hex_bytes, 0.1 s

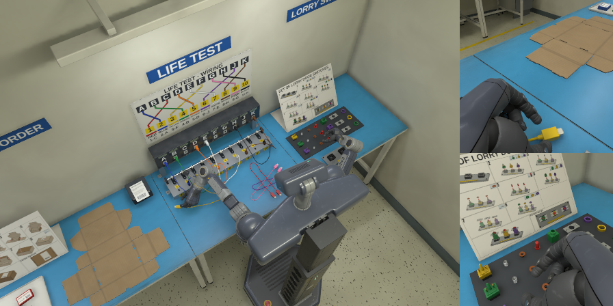R 470 1680 1171, -61 76 21, 32 0 95, 12, tips 15 28 124, 15 66 125, 7 43 74, -10 40 66, -21 39 60. L -352 1803 843, -64 77 3, 4 0 100, 13, tips 15 -27 124, 15 -66 125, 6 -43 74, -10 -40 66, -21 -39 60. Base. Camera 1855, -4 84 54, 100 5 0

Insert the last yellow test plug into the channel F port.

800800800800800800E2B8008008008008008008008008008008008008008008007FB7FA805800800800DEC800800800800800800800800800800800800800800800800800800
